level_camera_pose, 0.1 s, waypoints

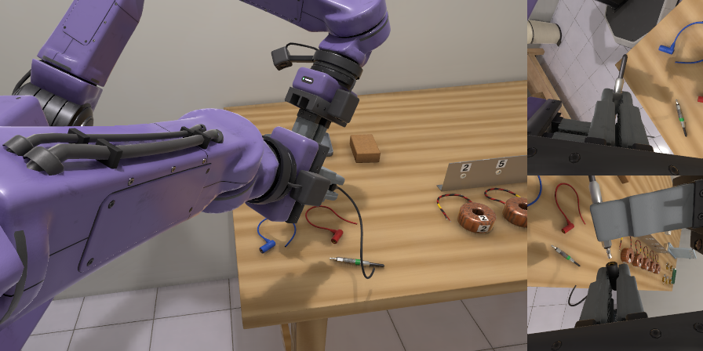R 73 299 401, 59 57 56, 41 -82 40, 11. L 32 295 450, -42 82 -40, 59 58 56, 9. Camera 494, -2 57 82, 100 4 0
R518575350559557556541418540011 L508574362458582460559558556009

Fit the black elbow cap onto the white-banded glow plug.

R516575352560557557541418539000 L508574362459582460559558557000
